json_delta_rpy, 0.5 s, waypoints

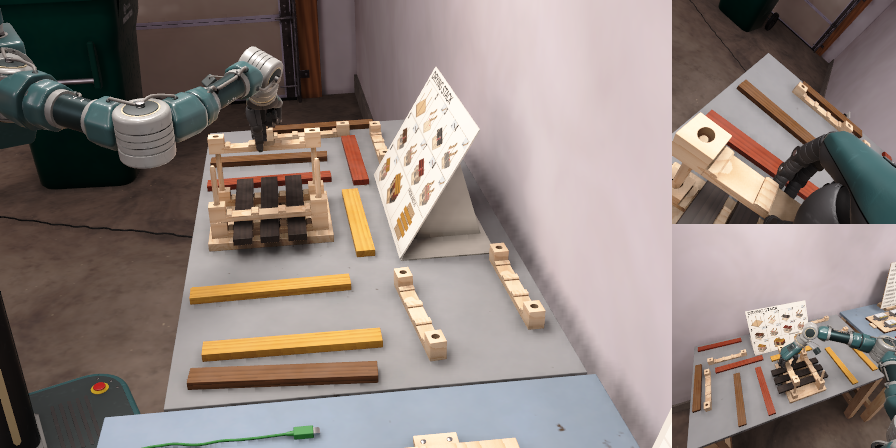R 537 -194 162, 0 2 -100, 36 93 2, 22, tips 15 29 124, 23 66 125, 6 66 125, -10 43 56, -22 42 51. Base. Camera -36 -1748 796, 39 80 -46, 89 -45 -5

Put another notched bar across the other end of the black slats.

{"arm": {"position": {"x": -1.0, "y": -0.5, "z": -63.9}, "rotation": {"roll": -0.4, "pitch": -0.2, "yaw": 0.1}, "grip": 0.07, "thumb": {"thumb_x": 1.0, "thumb_y": 30.0, "thumb_z": -12.0}, "index": {"index_x": -1.6, "index_y": -15.2, "index_z": -5.1}, "middle": {"middle_x": -0.1, "middle_y": -16.6, "middle_z": -7.5}, "ring": {"ring_x": -0.1, "ring_y": 0.2, "ring_z": -0.4}, "little": {"little_x": 0.4, "little_y": 0.1, "little_z": 0.1}}, "base": {"forward": 0.1, "left": 0.0, "turn_left": 0.0}}
